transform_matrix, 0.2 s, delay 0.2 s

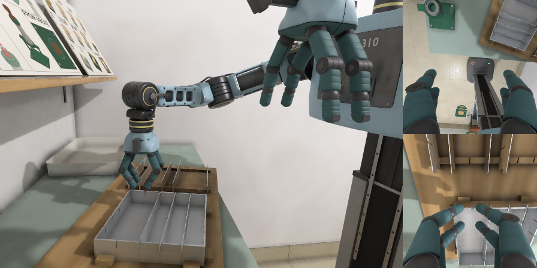R 552 -172 85, -1 1 -100, -96 28 2, 20, tips 19 -18 131, 19 18 131, -19 18 131, -19 -18 131. L 359 169 329, 0 0 -100, 0 -100 0, 112, tips 19 66 131, 19 -66 131, -19 -66 131, -19 66 131. Base. Camera 567 438 354, -26 -94 -22, -97 25 5
right matrix: -0.283 -0.959 -0.013 0.552 -0.959 0.283 0.014 -0.172 -0.010 0.017 -1.000 0.085; gripper: 0.020; thumb: 0.019 -0.018 0.131; index: 0.019 0.018 0.131; middle: -0.019 0.018 0.131; ring: -0.019 -0.018 0.131
left matrix: 1.000 0.000 -0.002 0.359 0.000 -1.000 0.000 0.169 -0.002 0.000 -1.000 0.329; gripper: 0.112; thumb: 0.019 0.066 0.131; index: 0.019 -0.066 0.131; middle: -0.019 -0.066 0.131; ring: -0.019 0.066 0.131
base: 0.000 0.000 0.000

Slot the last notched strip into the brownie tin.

right matrix: -0.285 -0.958 -0.009 0.564 -0.958 0.285 0.006 -0.297 -0.003 0.010 -1.000 0.085; gripper: 0.021; ring: -0.019 -0.019 0.131
left matrix: 1.000 0.000 -0.002 0.359 0.000 -1.000 0.001 0.169 -0.002 -0.001 -1.000 0.329
